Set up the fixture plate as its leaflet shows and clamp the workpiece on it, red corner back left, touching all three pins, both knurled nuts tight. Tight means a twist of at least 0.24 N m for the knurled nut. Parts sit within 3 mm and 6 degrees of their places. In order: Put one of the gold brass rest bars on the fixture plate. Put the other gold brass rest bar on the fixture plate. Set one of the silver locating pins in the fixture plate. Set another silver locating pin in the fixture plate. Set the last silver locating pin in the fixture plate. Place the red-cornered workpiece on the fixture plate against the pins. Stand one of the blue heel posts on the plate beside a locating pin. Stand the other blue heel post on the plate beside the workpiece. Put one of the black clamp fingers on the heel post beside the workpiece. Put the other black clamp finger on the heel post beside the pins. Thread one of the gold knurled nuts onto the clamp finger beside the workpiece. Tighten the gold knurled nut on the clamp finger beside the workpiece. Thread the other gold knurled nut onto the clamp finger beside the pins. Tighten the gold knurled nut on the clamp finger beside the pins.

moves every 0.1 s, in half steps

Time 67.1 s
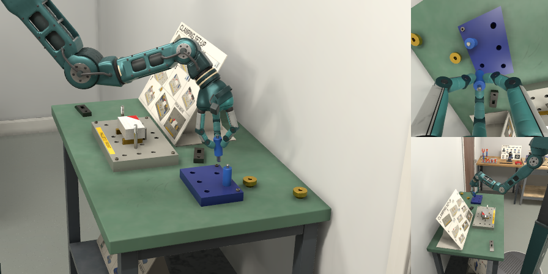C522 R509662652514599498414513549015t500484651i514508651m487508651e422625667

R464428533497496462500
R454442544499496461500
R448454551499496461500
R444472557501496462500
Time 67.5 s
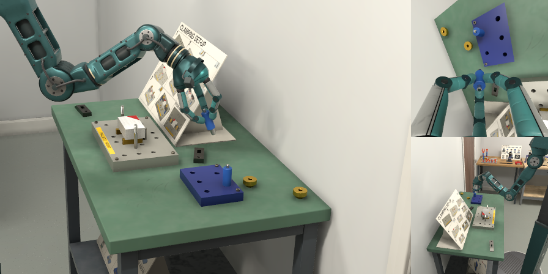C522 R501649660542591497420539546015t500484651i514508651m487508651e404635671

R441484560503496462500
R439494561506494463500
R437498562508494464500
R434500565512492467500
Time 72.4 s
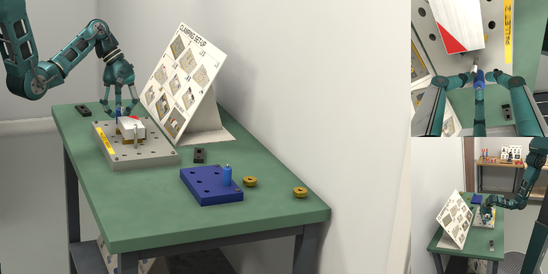C522 R437675728500600500406500534027t500478652i519511652m481511652e382640685

R501446497501500497500t500498501
R511434484510502487500
R523438468519504474500m499501500
R535454450522504469500
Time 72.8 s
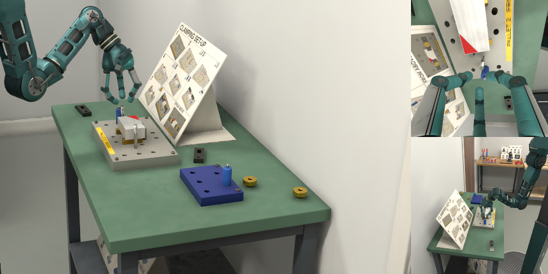C522 R441662724513599509407509536031t500476653i520512652m480512653e381640683

R543470438518504466500i501500500
R549482436515504463500
R549492437512504462500
R549498437509506461500
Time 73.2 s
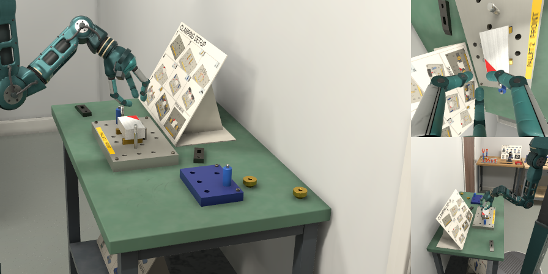C522 R453658710539590519413529541032t500476653i521512652m479512652e371642670

R549500437507506460500
R547502438502506460500
R547504438501508461500
R549504437497508462500
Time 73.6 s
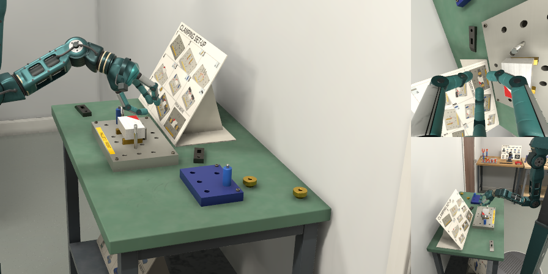C522 R464658696564575518427551546032t500476653i521512652m479512652e359640664

R554504433494508466500
R564504425489510474500
R570502420485512485500
R575500416484512498500
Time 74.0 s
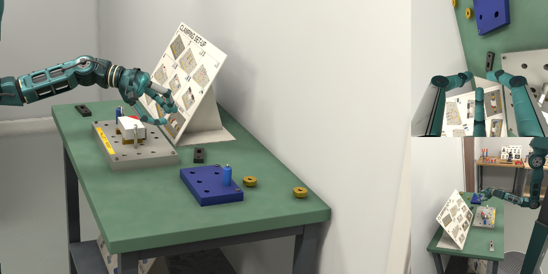C522 R478658680575566507439565545032t500476653i521512652m479512652e359640667

R575500416484512513500
R567498423487510525500
R560498433491508534500
R557498436494506537500
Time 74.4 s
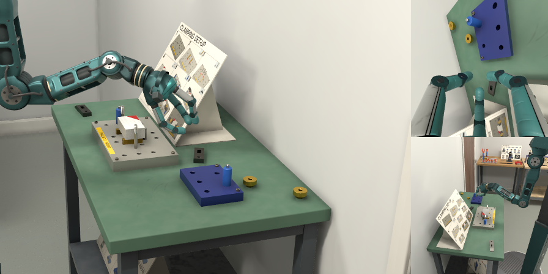C522 R492658663561579497430556544032t500476653i521512652m479512652e377641671

R557498436497506538500
R556498437497506538500
R557498436499504539500
R557500436501504539500
